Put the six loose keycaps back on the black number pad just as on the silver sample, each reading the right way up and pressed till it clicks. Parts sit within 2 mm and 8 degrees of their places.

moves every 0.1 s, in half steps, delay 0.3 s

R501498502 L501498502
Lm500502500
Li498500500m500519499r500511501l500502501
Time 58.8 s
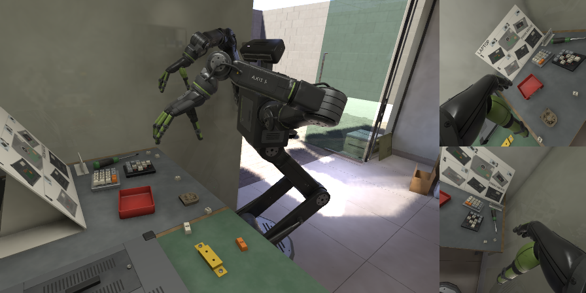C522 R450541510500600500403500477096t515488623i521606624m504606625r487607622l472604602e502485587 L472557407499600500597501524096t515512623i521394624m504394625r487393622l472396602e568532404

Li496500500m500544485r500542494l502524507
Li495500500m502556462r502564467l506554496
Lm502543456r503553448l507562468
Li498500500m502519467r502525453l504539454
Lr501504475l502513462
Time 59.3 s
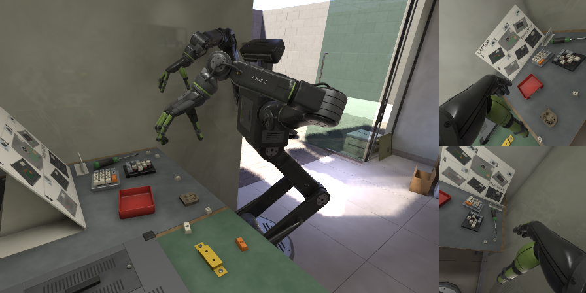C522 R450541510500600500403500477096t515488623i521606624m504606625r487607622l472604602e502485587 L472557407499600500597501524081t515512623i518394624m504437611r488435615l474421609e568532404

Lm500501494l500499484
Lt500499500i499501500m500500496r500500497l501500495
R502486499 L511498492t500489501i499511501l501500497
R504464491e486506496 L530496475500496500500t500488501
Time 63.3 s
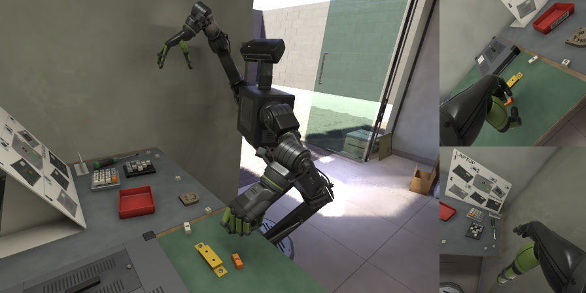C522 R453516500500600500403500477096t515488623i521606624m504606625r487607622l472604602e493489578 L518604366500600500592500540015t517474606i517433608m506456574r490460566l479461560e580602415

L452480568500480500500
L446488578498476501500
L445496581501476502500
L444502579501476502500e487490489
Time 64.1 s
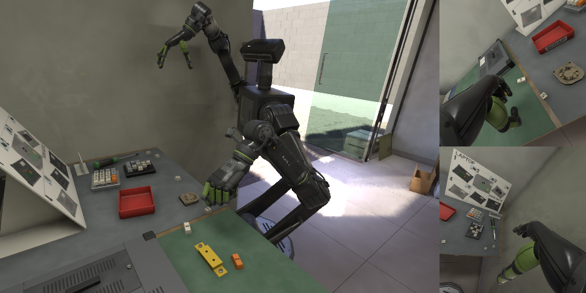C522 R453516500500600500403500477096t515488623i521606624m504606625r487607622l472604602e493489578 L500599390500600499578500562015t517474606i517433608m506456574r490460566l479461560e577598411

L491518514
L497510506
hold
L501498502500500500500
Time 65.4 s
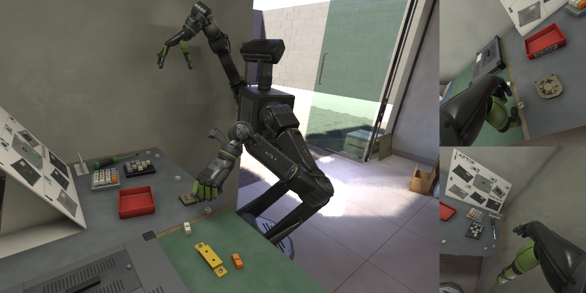C522 R453516500500600500403500477096t515488623i521606624m504606625r487607622l472604602e493490578 L494604399500600500572500570015t517474606i517433608m506456574r490460566l479461560e576597410

L501538502i500501500m500500499r500500499
L502530504500502500500m500500499r500500499l501500499
L501518502m500500498r500500498
Lm500500501r500500501l500500501
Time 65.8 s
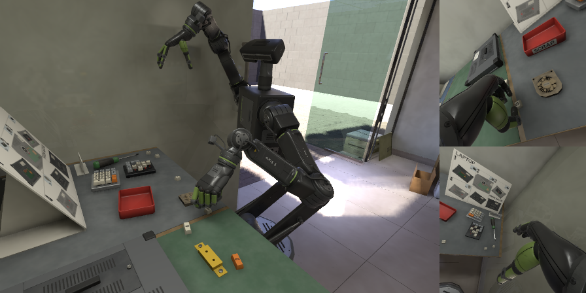C522 R453516500500600500403500477096t515488623i521606624m504606625r487607622l472604602e493490578 L494612398500600500572500570013t517473606i517434607m507456573r490460566l478461559e578601413

L499500503t501499500m500500501r500500501l500500501
Lm499500500r500499500l500499500
Lt501495500i501504500m500500501r500500501l500500501
hold
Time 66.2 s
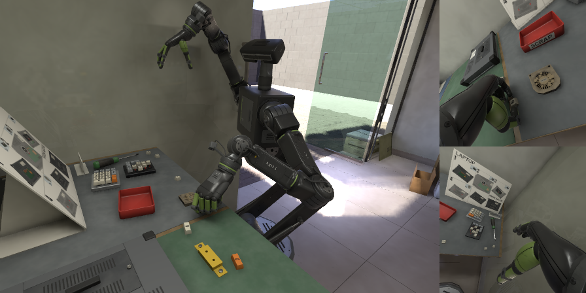C522 R453516500500600500403500477096t515488623i521606624m504606625r487607622l472604602e493490578 L494614399500600500572500569013t517473606i517434607m506456573r490460565l479461559e579602415

Li500504500
Lt500498500i500504500
Li500504500
Lt500501500i501504500
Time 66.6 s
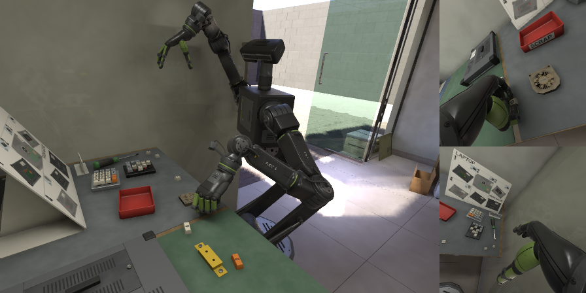C522 R453516500500600500403500477096t515488623i521606624m504606625r487607622l472604602e493490578 L494614399500600500572500569007t518468606i518438607m506457574r490460566l478461560e579602415

Lt500503500i501504500
Li501505500
hold
Lt500499500i499500500
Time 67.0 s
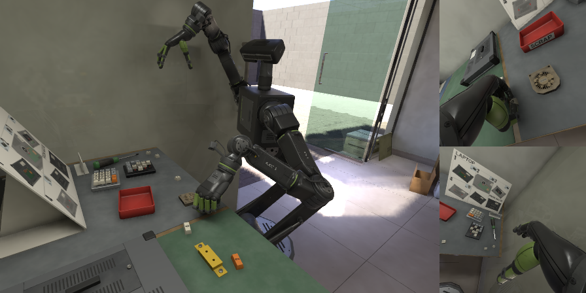C522 R453516500500600500403500477096t515488623i521606624m504606625r487607622l472604602e493490578 L494614399500600500572500569004t518468606i519441608m506457574r490460566l478461560e579602415

Lm500500499r500500499l501500499
Lm500500498r500500498l501500498
Li500501499
Lr500500498
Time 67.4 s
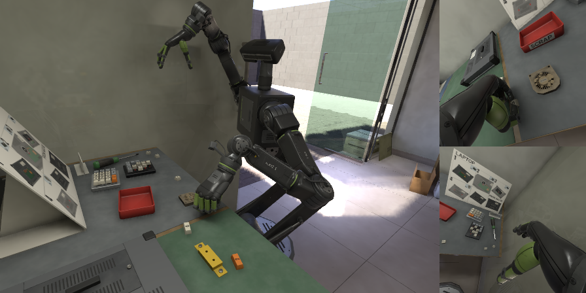C522 R453516500500600500403500477096t515488623i521606624m504606625r487607622l472604602e493490578 L494614399500600500572500569005t518470606i519444608m506457574r490460566l478461560e579602415

Lm500500499
Ll500499499
hold
L500494500
L500484500
L497468504
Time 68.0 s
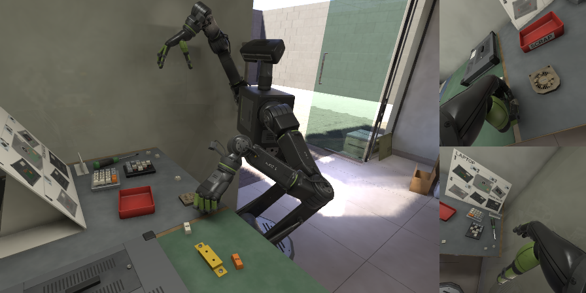C522 R453516500500600500403500477096t515488623i521606624m504606625r487607622l472604602e493490578 L494614399500600500572500569005t518469606i518443608m507456572r490460564l479460557e579602415

L495452507500502500500
L485442515499512498500
L469440527499522498500
L458452536502530499500
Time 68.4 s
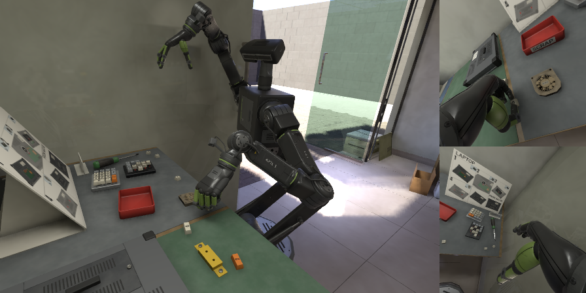C522 R453516500500600500403500477096t515488623i521606624m504606625r487607622l472604602e493490578 L494610399500600500573500569005t518469607i518443608m507456572r490460564l479460557e578600413

L452472541502536499500
L449488545501538502500
L449496545501538502500
L449498545501538502500
